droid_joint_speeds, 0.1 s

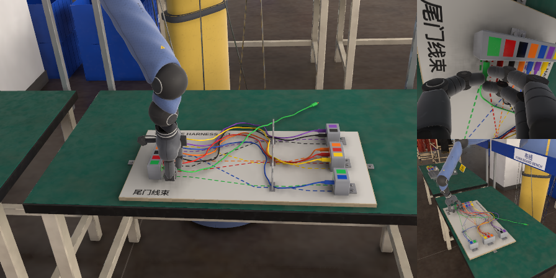R joints 69 58 -106 60 -72 20 -46, 624 -684 43, -30 22 -93, -68 64 37, 0, tips 0 -14 160, 15 11 161, -15 3 160. Torso joints 941. Base. Camera 1665 -1318 882, -68 51 -52, 63 78 -6

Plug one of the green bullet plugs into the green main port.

[-0.01, -0.01, -0.01, -0.04, 0.01, 0.02, -0.03, 1.00, 0.000, 0.000, 0.000, 0.000, 0.000, 0.000, 0.000, -0.011, -0.011, 0.000, 0.000, 0.000, 0.00]
